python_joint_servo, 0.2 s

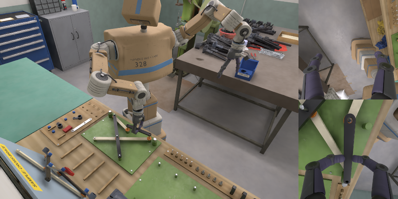R joints 89 25 -113 112 -68 -10 52, 318 -194 56, 0 0 -100, -55 83 0, 14, tips 0 -16 129, 0 15 130. L joints 142 15 -146 71 -75 58 -141, 446 310 390, 0 0 -100, 0 -100 0, 126, tips 0 75 146, 0 -74 147. Torso joints 552. Base. Camera 1014 -544 900, -68 41 -61, 50 87 3
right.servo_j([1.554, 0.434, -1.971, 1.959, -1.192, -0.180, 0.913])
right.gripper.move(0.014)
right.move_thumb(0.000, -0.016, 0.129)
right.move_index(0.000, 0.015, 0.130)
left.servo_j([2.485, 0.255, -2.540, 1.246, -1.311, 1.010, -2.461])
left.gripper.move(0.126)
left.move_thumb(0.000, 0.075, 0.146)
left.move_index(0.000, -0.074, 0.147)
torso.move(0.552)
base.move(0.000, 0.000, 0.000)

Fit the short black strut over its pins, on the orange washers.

right.servo_j([1.541, 0.437, -1.976, 1.941, -1.179, -0.181, 0.883])
right.gripper.move(0.000)
right.move_thumb(0.000, 0.006, 0.113)
right.move_index(0.000, -0.019, 0.101)
